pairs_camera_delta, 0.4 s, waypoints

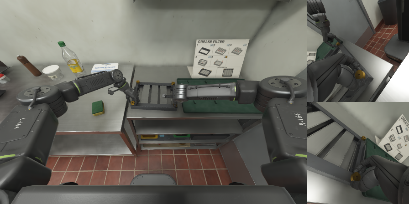R 141 17 661, -3 71 71, 31 -66 68, 20, tips 13 22 104, 20 54 105, 5 55 105, -8 35 47, -18 35 43. L -136 5 671, -11 61 78, -96 -25 7, 20, tips 13 -22 104, 20 -55 105, 5 -55 105, -8 -35 48, -18 -35 43. Base. Head 0 50. Camera 575, 0 -63 -77

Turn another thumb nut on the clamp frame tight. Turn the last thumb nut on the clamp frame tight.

R: position x=+0 y=-1 z=-1 rotation rx=-0.1 ry=-4.1 rz=-5.1 grip=+3 thumb thumb_x=+0 thumb_y=-2 thumb_z=+0 index index_x=+0 index_y=+1 index_z=+0 middle middle_x=+0 middle_y=+1 middle_z=+0 ring ring_x=+0 ring_y=+0 ring_z=+0 little little_x=+0 little_y=+0 little_z=+0 | L: position x=+2 y=+0 z=-1 rotation rx=-0.1 ry=-3.9 rz=-5.2 grip=+2 thumb thumb_x=+0 thumb_y=+1 thumb_z=+0 index index_x=+0 index_y=-2 index_z=+0 middle middle_x=+0 middle_y=-1 middle_z=+0 ring ring_x=+0 ring_y=+0 ring_z=+0 little little_x=+0 little_y=+0 little_z=+0 | base forward=+0 left=+0 turn_left=+0.0
